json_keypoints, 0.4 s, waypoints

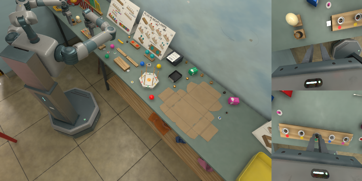R 633 -80 60, 0 0 -100, -50 -87 0, 15. L 696 203 81, 0 0 -100, -53 -85 0, 29. Base. Camera -629 -972 1364, 50 16 -85, 32 -95 1
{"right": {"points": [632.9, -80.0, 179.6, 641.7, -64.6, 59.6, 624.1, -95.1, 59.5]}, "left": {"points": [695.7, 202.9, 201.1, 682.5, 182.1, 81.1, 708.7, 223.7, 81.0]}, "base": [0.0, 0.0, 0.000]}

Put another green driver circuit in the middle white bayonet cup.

{"right": {"points": [632.9, -80.0, 169.1, 637.9, -71.1, 49.1, 627.8, -88.6, 49.1]}, "left": {"points": [695.8, 202.8, 201.0, 682.6, 182.2, 81.0, 708.8, 223.8, 81.0]}, "base": [0.0, 0.1, 0.000]}
